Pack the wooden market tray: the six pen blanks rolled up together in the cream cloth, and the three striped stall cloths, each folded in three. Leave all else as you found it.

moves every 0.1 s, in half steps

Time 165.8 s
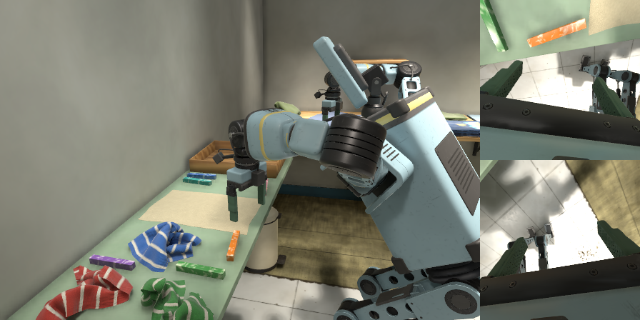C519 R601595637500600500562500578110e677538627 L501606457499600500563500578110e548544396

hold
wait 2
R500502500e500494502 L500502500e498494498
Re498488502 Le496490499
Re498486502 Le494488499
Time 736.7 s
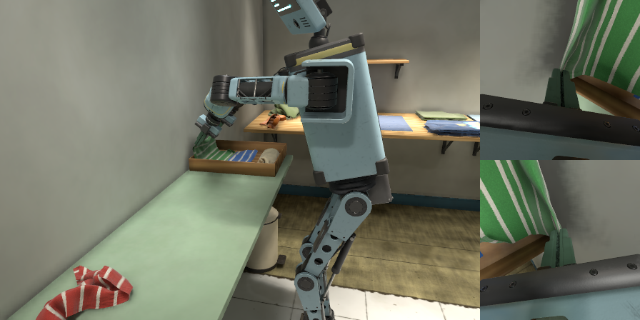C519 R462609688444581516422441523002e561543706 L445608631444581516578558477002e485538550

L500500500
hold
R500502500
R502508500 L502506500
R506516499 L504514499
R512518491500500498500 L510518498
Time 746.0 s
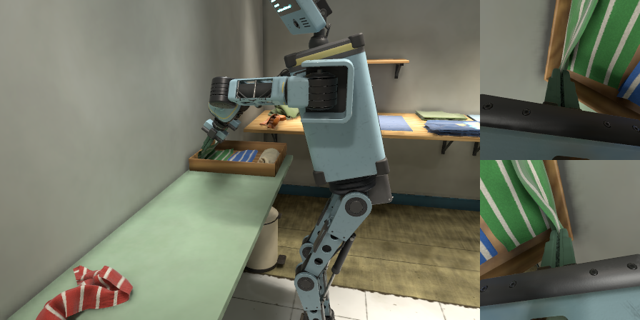C519 R469615685444582516422442523002e565545708 L454613628445582516578558477002e484539548

R533518491 L533518491
R531520491 L532520489
R529524492 L529524490
R525526493 L527526492
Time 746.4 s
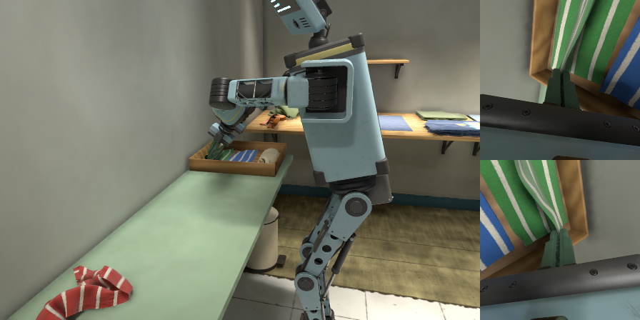C519 R475619683445582516421443523002e569547709 L460618626445582516579557477002e484541548

R523530495 L525528495
R523530493 L523530495
R521532493 L519532494
R515530495 L517532494e506514507
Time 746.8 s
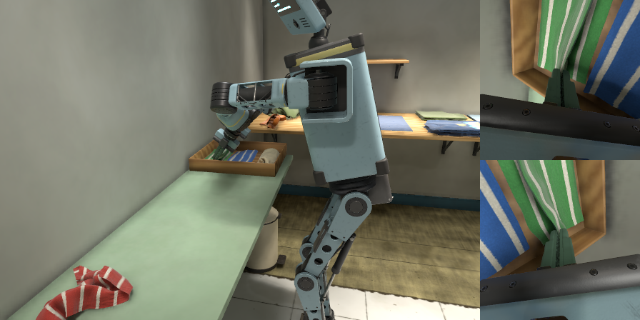C519 R480626682445582516421443523002e571550709 L465624625445582516579557477002e484545548

R511526496 L513526495
R508518498 L508516498
R504510499 L504510499
R502502500 L502504500
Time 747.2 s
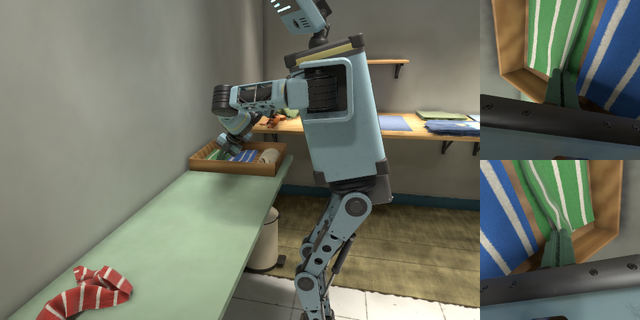C519 R482630682445582516421443523002e572551709 L467629624445582516579557477002e485547549

hold
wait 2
R502500500 L502500500
R504502499
R506502499 L504500499
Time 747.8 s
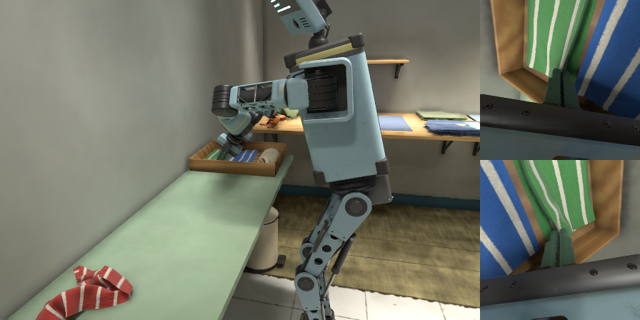C519 R483630681445582516421443523002e572551709 L468629624445582516579557477002e485547549

R506502499
L502502500
hold
L500500500
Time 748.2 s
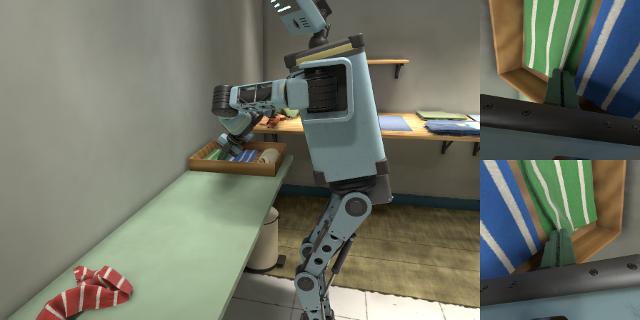C519 R484631681445582516421443523002e572552709 L468629624445582516579557477002e485547549

hold
R500500500500500500516 L500500500500500500516
hold
hold
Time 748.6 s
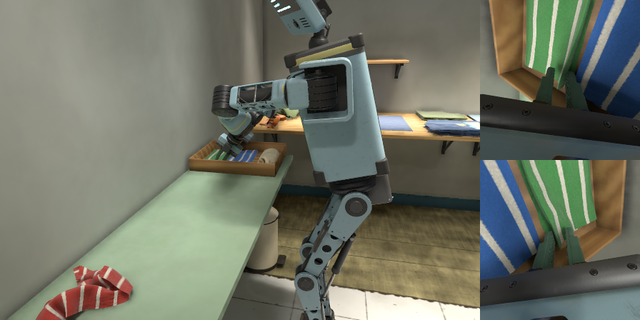C519 R484631681445582516421443523018e572552709 L468629624445582516579557477018e485547549

hold
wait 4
R506490499500500498500 L505490497500500498500
R514478497499500496500e507482505 L513478495499500496500
R522466495499500494500e512474508 L517466492499500494500
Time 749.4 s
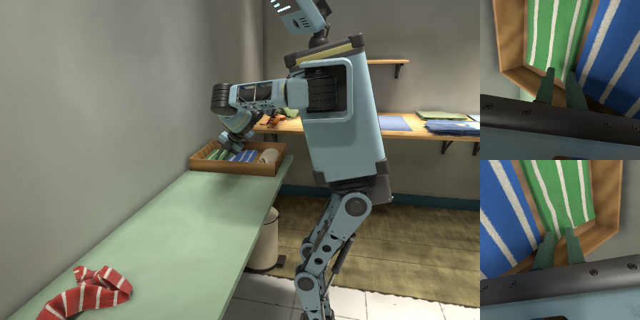C519 R486627681447583516420444523018e573550709 L470626623447583516580556477018e485545548

R523460495498500490500 L519462492496500493500
R522458495494500481500 L519460492495500485500
R518456498492500473500 L515456493493500477500
R516456497491500469500 L512456491493500475500
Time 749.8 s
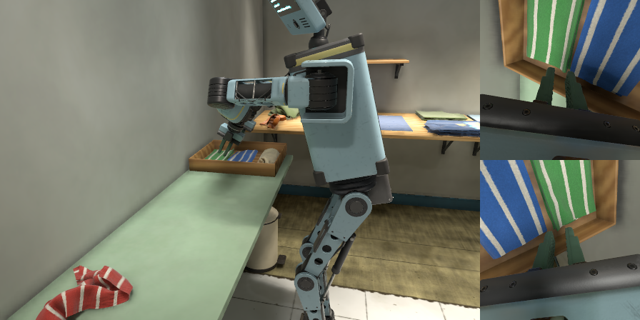C519 R490618680460591512413459526018e575544711 L474616621458590512586544475018e482539545

R516458497492500471500 L510456492493500475500e493472487
R512466498495500477500 L511466496494500481500
R508476498496500482500 L508476498495500487500
R506490499 L506490499
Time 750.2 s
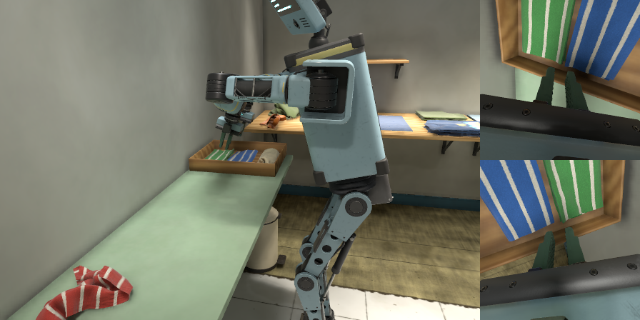C519 R493611679475597508408474528018e572540710 L476610620470595509591531473018e481535543

L500496498500500498500
hold
L500500500
L500498498500498500526
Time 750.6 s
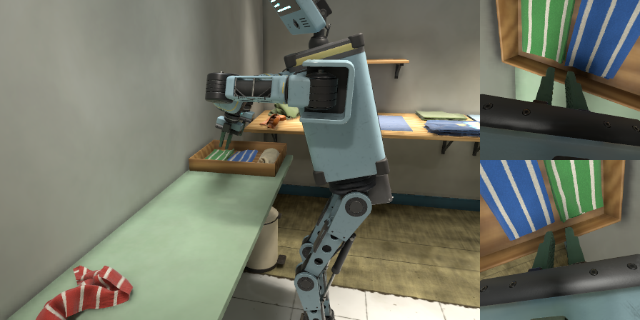C519 R493611679475597508407474528018e572539710 L476609620471595509591531473018e481535543

L498492482499492496500
L498486460500486490500
L497478439499480484500
L498472423498474480500
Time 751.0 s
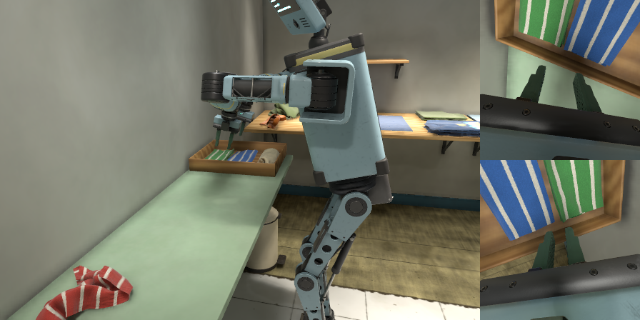C519 R493611679475597508408474528018e572539710 L476606610479598505596522485044e478533535

L497468419498472480500e480480425
L497470417498470480500e484480424
L499470418497470478500e487486421
L497470417497472478500
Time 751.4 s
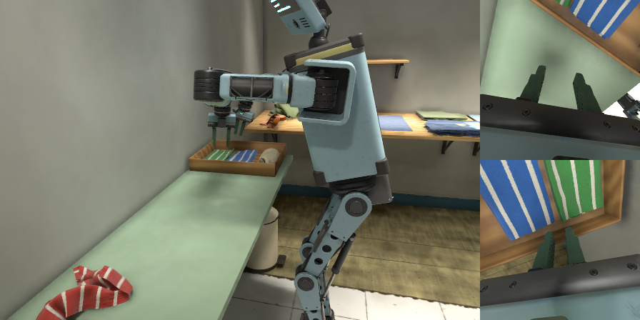C519 R493611679475597508407474528018e572539710 L475599592493600501600507506044e474530518

L492474416501470485500
L485482411502468491500
L480490408501468496500
L478494407502468500500e515492405
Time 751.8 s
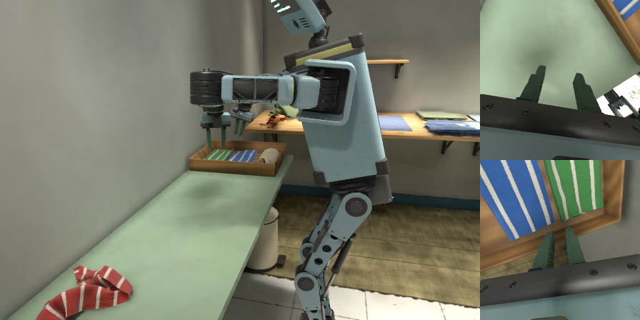C519 R493611679475597508408474528018e572539710 L472595572499600502595501530044e474529498

L476496405503468503500e522490401
L476496405503468503500e527496404
L476496405504468501500e533500405
L476496405504468501500
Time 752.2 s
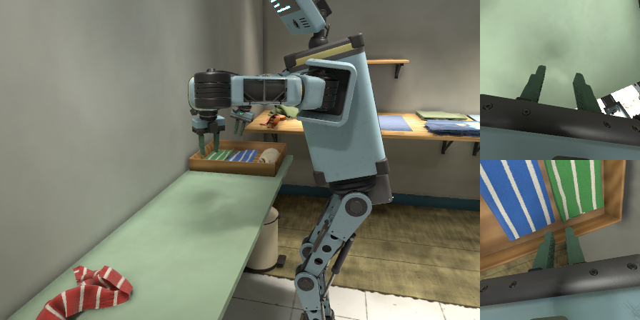C519 R493611679475597508407474528018e572540710 L466594551496600505585501553044e480528476

L476494407503466503500
L476496407503466503500
L474496405503468503500
L476496405503468503500
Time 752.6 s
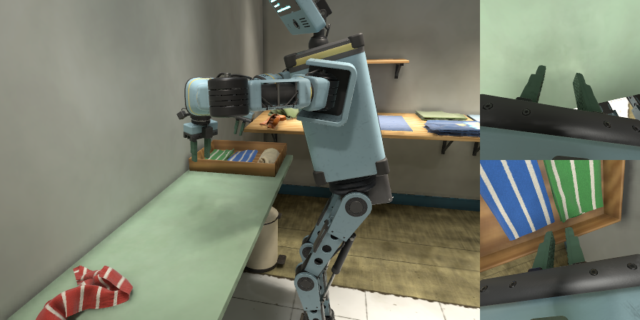C519 R493611679475597508408474528018e572539710 L461593530492600506569501573044e491530457

L476496405503468503500e558502435
L474496405504468501500e557502443
L474496407504468501500e557508449
L470500406503466503500e554510456
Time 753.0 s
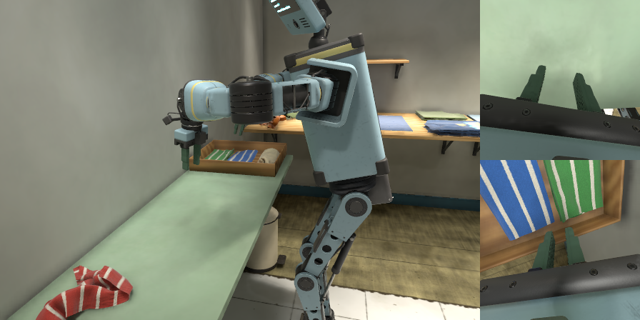C519 R493611679475597508408474528018e572539710 L455592508489599507548499587044e504531443

L463510412501468506500e542510468
L453518416499468506500
L448522417500468508500
L448522417500470508500
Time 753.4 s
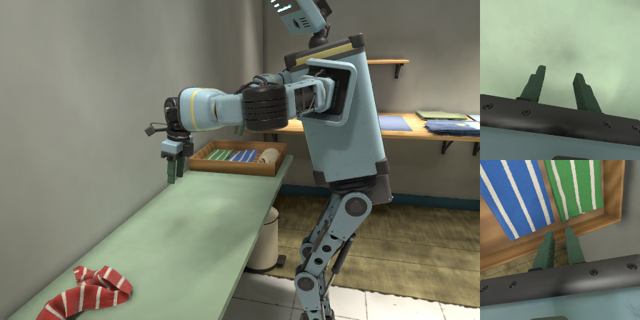C519 R493611679475597508407474528018e572539710 L445596489482598504525501597044e512533438

L448522417500470508500
L450522417500468508500
L448522417500468508500
L448522417500470508500
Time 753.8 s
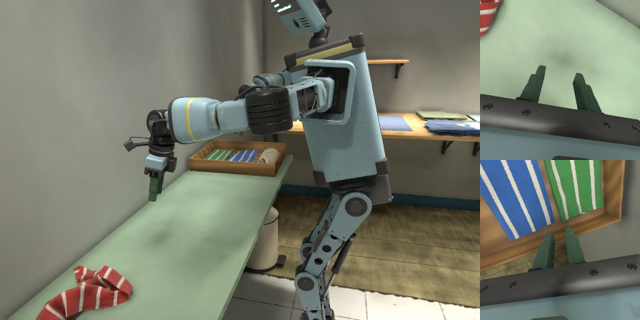C519 R493611679475597508408474528018e572539710 L433601471477597499502501600044e514535437

L450522417499470506500
L450522417499468506500e486498509
L448522417500468508500
L448520421500470508500
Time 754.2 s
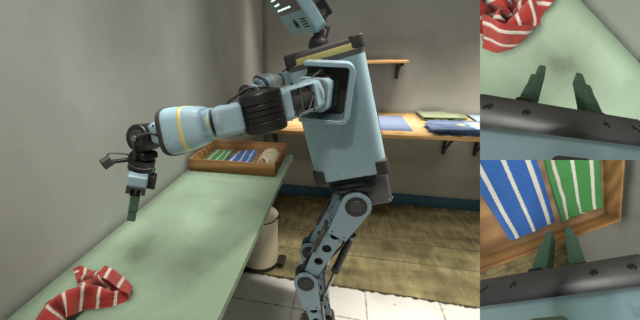C519 R493611679475597508408474528018e572539710 L422606452473596493478501597044e511536439

L460516439499478506500
L472510457499484506500
L487506478
R500500500
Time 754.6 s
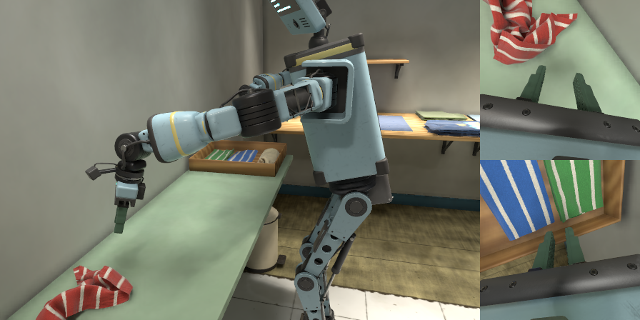C519 R493611679475597508408474528018e572539710 L417608444471595490468500595044e507537441

L500500502500500500500
hold
L500500498500498500506
L501500484501494496500
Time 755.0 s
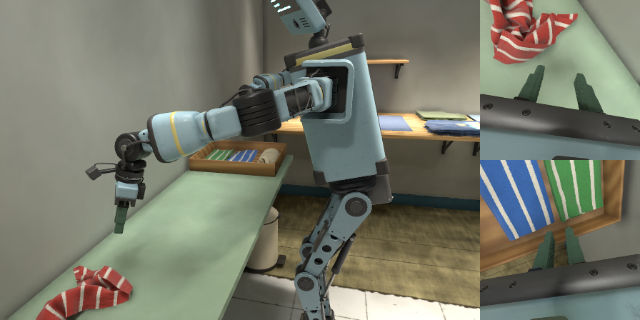C519 R493611679475597508408474528018e572539710 L417608443471595490467500594050e507537441

L503500465504488491500
L505500446506480489500
L506500433507476486500
L506500431507474484500
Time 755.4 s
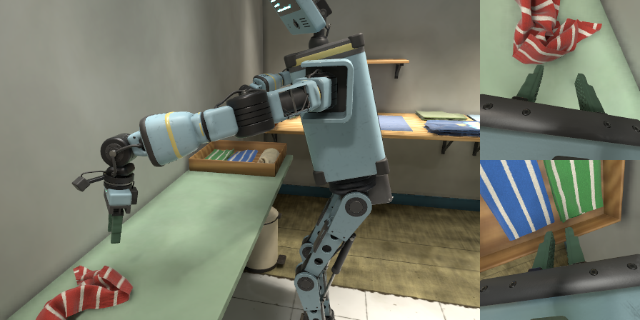C519 R493611679475597508408474528018e572539710 L418608431482598492453499588050e504538444

L503502436507474484500
L500504451506480489500
L499504465503484493500
L499504474503486495500
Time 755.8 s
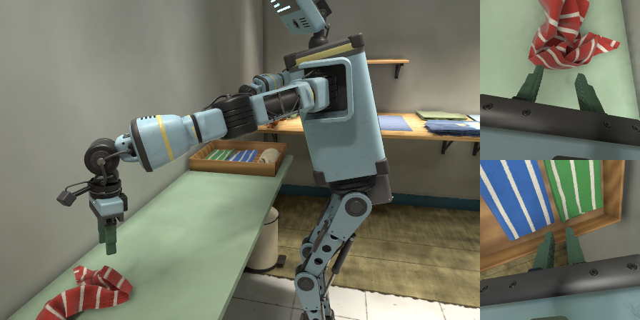C519 R493611679475597508408474528018e572539710 L419609421491599494440499580050e495541453

L498504482501490496500
L498502492500496498500e466518550
Le486508521
L502500498
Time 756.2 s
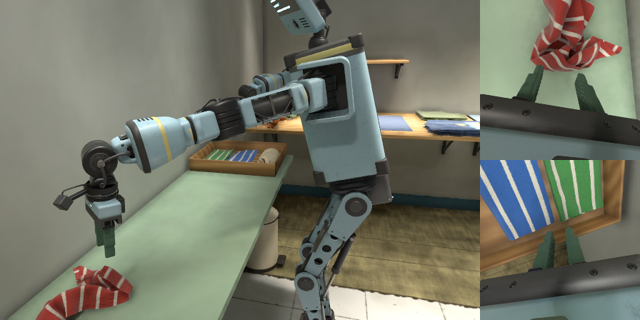C519 R493611679475597508407474528018e572539710 L418610420492600495438499578050e487545463

hold
hold
L500502498498504502484e523486464
L502504498497508507500
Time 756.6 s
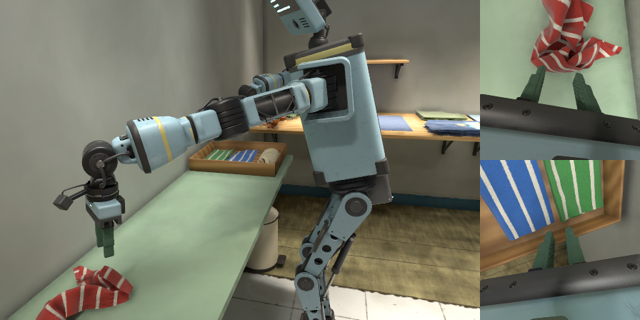C519 R493611679475597508407474528018e572539710 L418610419491599494439500579036e489544460

L505508495498512509500
L503510495494520511500
L502512498493526516500
L503512497494528518500
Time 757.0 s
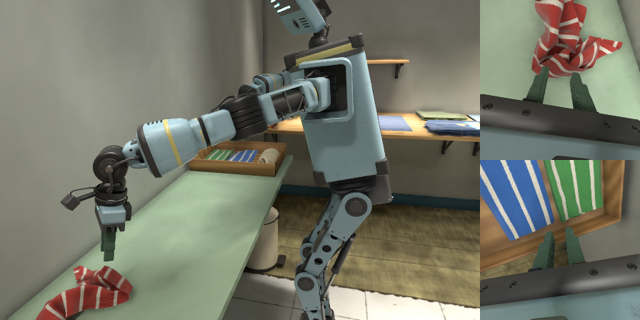C519 R493611679475597508407474528018e572539710 L419612418480598491453498588034e500541448

L505512495494528520500
L505512495492528520500
L503512495492528518500
L502512498494528518500
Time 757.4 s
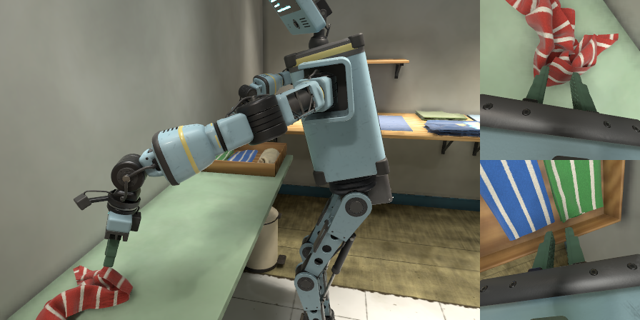C519 R493611679475597508408474528018e572539710 L420615417464593492473499596034e510540439

L501516496494530518500
L499524494496530517500
L495530495499530515500
L491536496498526511500
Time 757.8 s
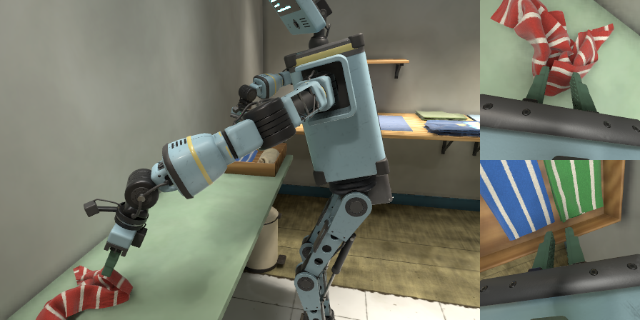C519 R493611679475597508408474528018e572539710 L419620416452588498496500600034e514542437

L485536499500518508500
L488530501
L490520500500504502500
hold
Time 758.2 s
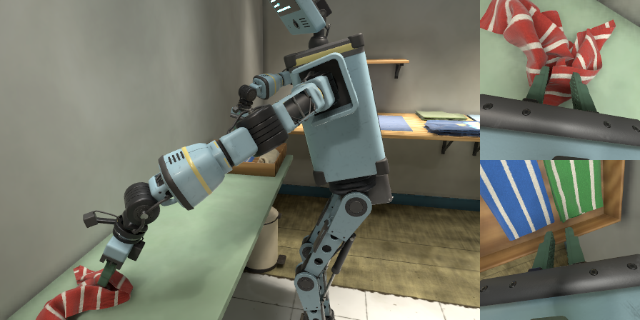C519 R493611679475597508408474528018e572539710 L416626416450586501503500600034e510547440

L500504500
hold
L500500500
L500500500500498500490
L500500498500500500490
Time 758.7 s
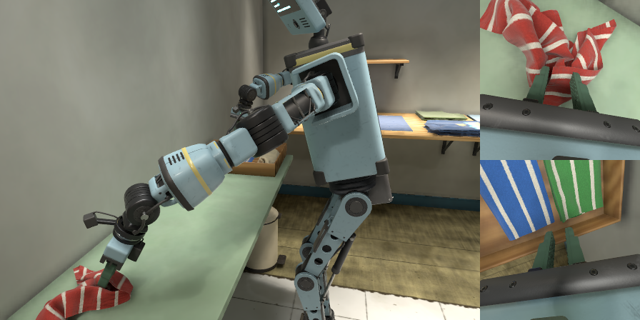C519 R493611679475597508408474528018e572539710 L417626416450586501502500600027e510547440

L500500498502502500472
L498502498504502499500
L497504497504502499500
L499506496504502499500
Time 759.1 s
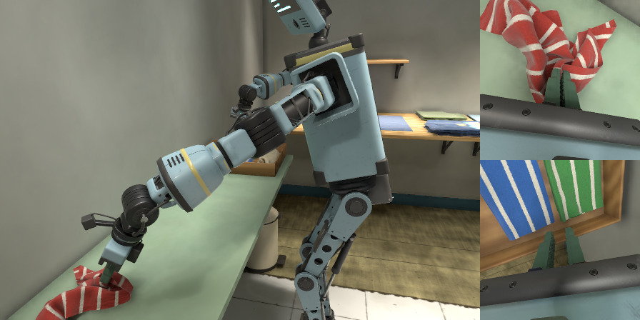C519 R493611679475597508408474528018e572539710 L416627415450587504503498600001e509549442

L499504496
L499502496502502502500
hold
L500502498
